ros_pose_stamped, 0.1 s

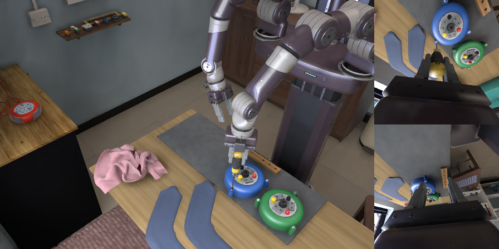R 361 -129 165, -1 45 -89, -100 0 1, 52. L 546 82 216, 1 0 -100, -59 81 0, 31. Base. Camera 1125 474 976, -50 -55 -67, -74 67 0
right_pose: {position: {x: 0.3606, y: -0.1292, z: 0.1654}, orientation: {x: -0.686, y: 0.690, z: 0.167, w: 0.160}}
right_gripper: {position: 0.0525}
left_pose: {position: {x: 0.5463, y: 0.0819, z: 0.2156}, orientation: {x: -0.312, y: 0.950, z: -0.002, w: 0.003}}
left_gripper: {position: 0.0311}
base: {forward: 0.0000, left: 0.0000, turn_left: 0.000}

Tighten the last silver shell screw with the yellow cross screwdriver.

right_pose: {position: {x: 0.3605, y: -0.1291, z: 0.1653}, orientation: {x: -0.686, y: 0.690, z: 0.167, w: 0.160}}
left_pose: {position: {x: 0.5469, y: 0.0818, z: 0.2157}, orientation: {x: -0.540, y: 0.842, z: -0.004, w: 0.005}}
left_gripper: {position: 0.0147}
base: {forward: 0.0001, left: 0.0000, turn_left: 0.000}
